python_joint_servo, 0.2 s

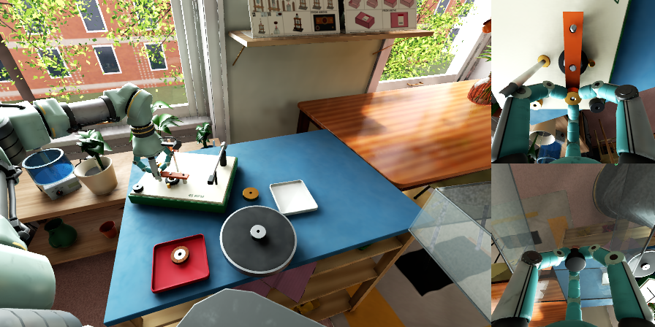R joints 126 60 -94 107 -119 142 86, 398 -332 302, 0 0 -100, 0 100 0, 15, tips 0 -13 144, 14 10 144, -13 10 145. L joints 108 69 -114 85 -113 100 -150, 472 510 78, 0 0 -100, -69 -73 0, 20, tips 0 18 132, 15 -9 132, -16 -9 132. Torso joints 250. Base. Head 24 38. Camera 104 35 533, 72 32 -62, 41 -91 0
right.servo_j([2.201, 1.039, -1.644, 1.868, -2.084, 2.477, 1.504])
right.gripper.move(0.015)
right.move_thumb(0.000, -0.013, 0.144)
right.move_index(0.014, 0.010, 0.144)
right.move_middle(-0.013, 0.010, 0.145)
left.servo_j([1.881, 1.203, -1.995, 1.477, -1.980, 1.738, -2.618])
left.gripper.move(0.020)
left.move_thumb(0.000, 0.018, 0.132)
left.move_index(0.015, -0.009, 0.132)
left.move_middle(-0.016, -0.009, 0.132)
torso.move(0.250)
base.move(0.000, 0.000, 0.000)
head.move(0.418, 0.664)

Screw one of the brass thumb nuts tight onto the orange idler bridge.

right.servo_j([2.205, 1.037, -1.645, 1.865, -2.084, 2.481, 1.501])
right.gripper.move(0.042)
right.move_thumb(0.003, 0.015, 0.124)
right.move_index(-0.033, -0.015, 0.083)
right.move_middle(0.032, -0.014, 0.091)
left.servo_j([1.881, 1.202, -1.994, 1.475, -1.980, 1.741, -2.612])
left.gripper.move(0.005)
left.move_thumb(0.000, 0.016, 0.131)
left.move_index(0.013, -0.007, 0.130)
left.move_middle(-0.013, -0.007, 0.130)
